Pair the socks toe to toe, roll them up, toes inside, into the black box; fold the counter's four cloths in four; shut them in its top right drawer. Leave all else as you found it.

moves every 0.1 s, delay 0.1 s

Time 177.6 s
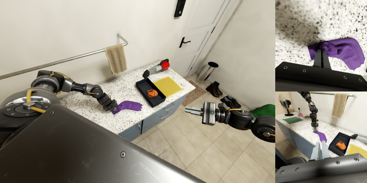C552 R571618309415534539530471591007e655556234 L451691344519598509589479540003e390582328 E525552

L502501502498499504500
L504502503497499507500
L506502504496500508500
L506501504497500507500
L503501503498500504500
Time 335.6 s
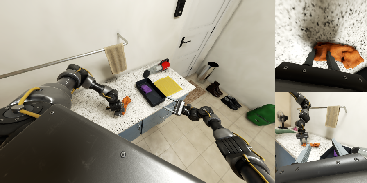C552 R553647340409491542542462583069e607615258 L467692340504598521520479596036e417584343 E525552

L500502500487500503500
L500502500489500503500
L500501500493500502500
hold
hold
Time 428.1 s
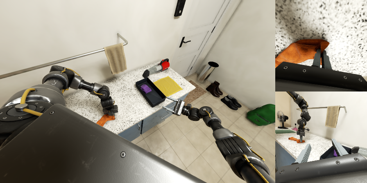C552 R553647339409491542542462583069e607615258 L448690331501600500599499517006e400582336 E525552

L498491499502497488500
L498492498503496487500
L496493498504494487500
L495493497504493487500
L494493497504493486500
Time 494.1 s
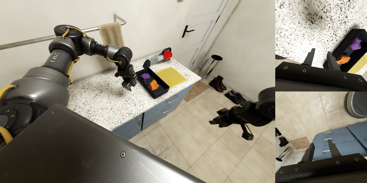C552 R616633297510597522410519460045e650544241 L491633360511597523555475579040e428543350 E525552

B459500504
B471500503
B488500503
B498500507
B499500513
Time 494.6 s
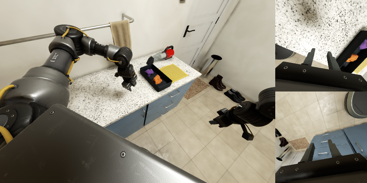C552 R617632299511596524411520460045e652544245 L492632362511596524555474579040e430543355 E525552

B497500522
L496497496 B496500533
R497497498 B495499544
R499500502500499500500 B493499552
B493499559
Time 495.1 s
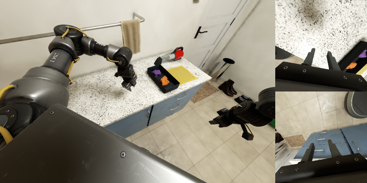C552 R617632299511597524410520460045e651544245 L492632361511596524555474579040e429543354 E525552

R500500501 B492499566
L498499499 B491499571
B490499576
R498499499 B491499578
B490499580
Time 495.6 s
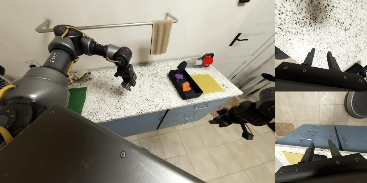C552 R617632299510597523411519459045e651544244 L491632361511597524555474579040e428543353 E525552

B490499581
B490499580
B490499578
B491499573
B492499569
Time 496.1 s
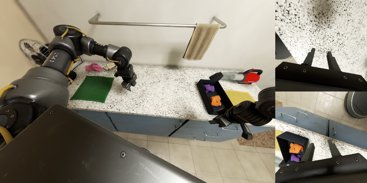C552 R617632298510597523411519459045e651544244 L491632361511597524555474579040e428543353 E525552

B492499564
B493499557
B494499548
B495499541
R501500499 L501500500 B496499531
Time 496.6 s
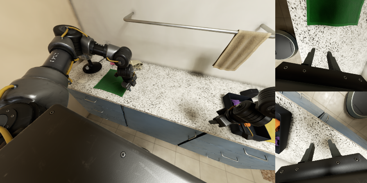C552 R617632298510597523411519459045e651544244 L491632361511597524555474579040e428543353 E525552

L502500500 B497499521
B499499512
R502500499 L502499499 B503500504
R501500499 B515499500
B530499500
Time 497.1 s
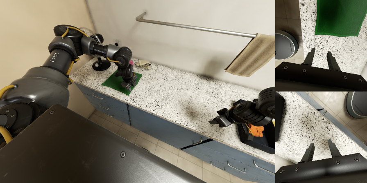C552 R617632298510597524411520459045e652544245 L492632361511596524555474579040e430543356 E525552

B543500503
B550500505
B550500502
B541500501
B529500501
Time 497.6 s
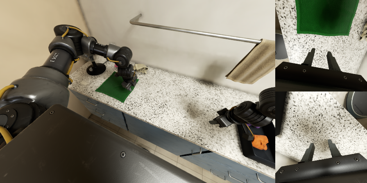C552 R617633298510597523411519459045e651544242 L492633360511597523555475579040e428543351 E525552

B513500501
hold
hold
hold
hold
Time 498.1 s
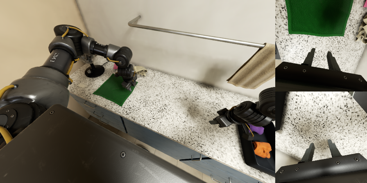C552 R617632298510597523411519459045e652544244 L492632361511597524555474579040e429543354 E525552

hold
hold
hold
hold
hold
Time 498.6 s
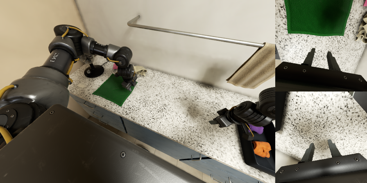C552 R617632298510597523411519459045e651544243 L492632361511597524555474579040e429543353 E525552

hold
E491499
E468497
E438495
E416493
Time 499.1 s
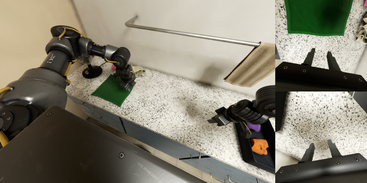C552 R614632303509597524413519456045e650544249 L486632360510597524552474581040e424543350 E523552

E413493
E435495
hold
hold
hold
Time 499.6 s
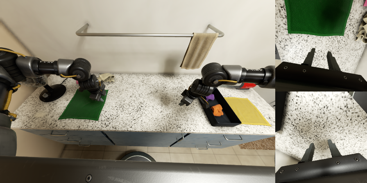C550 R579633338500597526435519426045e632545302 L439633344500597526518474595040e384544311 E501550

hold
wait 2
L499501500500500500540
L496506502498499499540
L492512504496497498540
L489516506494497498540
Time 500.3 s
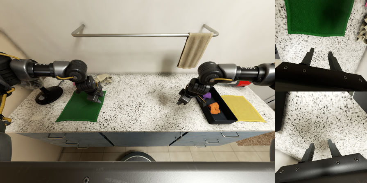C550 R577633339499597526436519425045e631545304 L436635344500597524515476596054e382544309 E500550

L488517506494497498540
L487519507494496497532
L486521507493495497500
L486522507492495497500
L485523508492496497500
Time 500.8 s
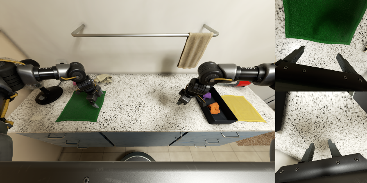C550 R577633339499597526436519425045e631545304 L429645347504599512507488599108e380551308 E500550

L486523508494496497500
L488523506495496498500
L491522504496497498500
L493522502497498499500
L495520501498498499500
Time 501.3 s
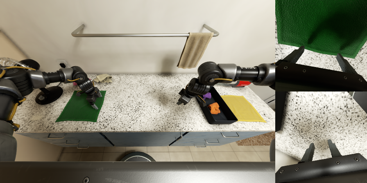C550 R577633339499597526436519425045e631545304 L423657351508600502500498600108e382558308 E500550

L496517501e504508502
L497510501
hold
L499501500500499500500
hold
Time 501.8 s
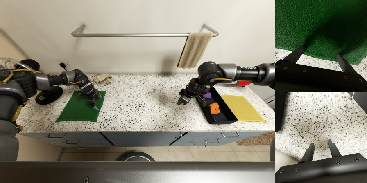C550 R577633339499597526436519425045e631545304 L421663351509600500499500600108e383562309 E500550

hold
L508501500
L517501500
L524501499500500499500
L527501499
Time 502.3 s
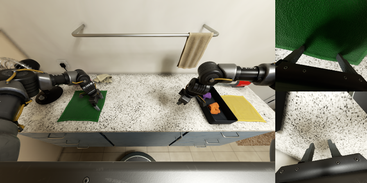C550 R577633339499597526436519425045e631545304 L425663351509600500498500600108e385562310 E500550

L530501499500500498500
L532501499
L532501499500500498500
L532502499
L530501499500500498500e516501508
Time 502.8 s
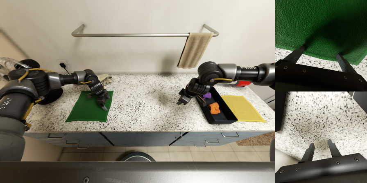C550 R577633339499597526436519425045e631545304 L441663351512599500498500600108e392564314 E500550

L528501498
L526501499
L522502499500501499500
L513502499
L505501499500500499500
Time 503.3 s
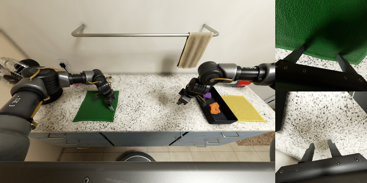C550 R577633339499597526436519425045e631545304 L453663351513599500499500600108e401565318 E500550

hold
hold
L513501499500500499500
L525501498
L532502498500500498500
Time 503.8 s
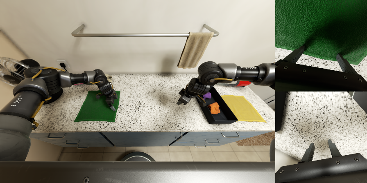C550 R577633339500597526436519425045e631545304 L457663351515599500499500600108e402566319 E500550

L534501498500500498500
L535501498500500498500
L537502497500500497500
L540501497500500497500
L544501497500500497500e531504506
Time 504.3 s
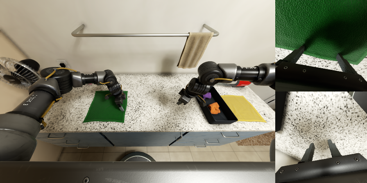C550 R577633339499597526436519425045e631545304 L475663350518598500498500600108e413568322 E500550

L547501497500500497500e533503505
L548501497500500497500
L549501497500500496500
L550501497500500495500
L550501497500500494500
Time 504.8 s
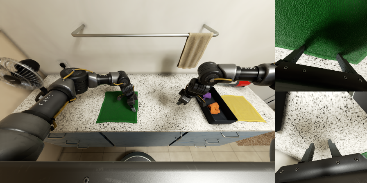C550 R577633339499597526436519425045e631545304 L499663349524597500498500600108e430571324 E500550

L548501497500500494500
L547501496500500494500
L545501496500500494500
L543501497500500494500e530504496
L540501498500500495500
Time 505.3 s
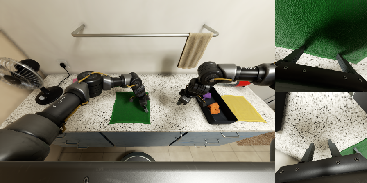C550 R577633339499597526436519425045e631545304 L523663348533594500498500600108e447575323 E500550

L538501497500500495500
L535501497500500495500
L533501497500500495500
L529501498500500496500
L519501498
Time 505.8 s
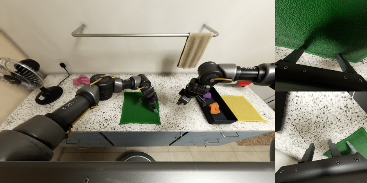C550 R577633339499597526436519425045e631545304 L541662347541591500498500600108e460577320 E500550

hold
hold
hold
R499500502498497499500 L495491502500500502492
R498501504496493498500 L489481504500500504500
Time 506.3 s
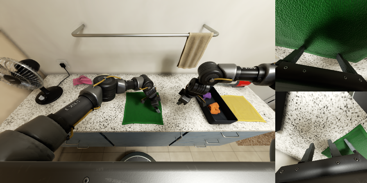C550 R577633339499597525437519425045e631545304 L544662346542591500498500600108e464577319 E500550

R496502508496491498500 L482478508500500505500
R493504512496491498500 L476482509501500505492
R489506519496490498500 L470487513501500506500
R486507525497488498500 L464491516501500507492
R484509529497487498500 L460492518501500508500e486483507
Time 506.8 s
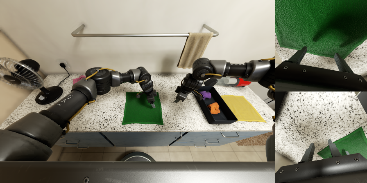C550 R573635346499598518452515414045e625545309 L532653352533594502498499600085e459569323 E500550

R483510530496487498500 L458492520501499508492e484481506
R483510531496487498500 L456492520501499509500e487485505
R482509531496486498500 L455492520502500509492e485486504
R478511529497487498500 L456493521502500509500
R475513526498488498500 L457496521501499508492
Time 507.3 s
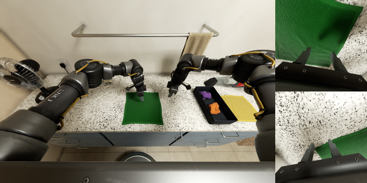C550 R564640362499600510475509404045e609547319 L509649362518598505498495600068e450561326 E500550

R475513523499489499500 L461500521500499507500
R477513521499490499500 L464503521500500507492
R479512519499491499500 L468504519500501507500
R480511517499492500500 L470503518500500506493
R481510516499493500500 L472503517500500505500
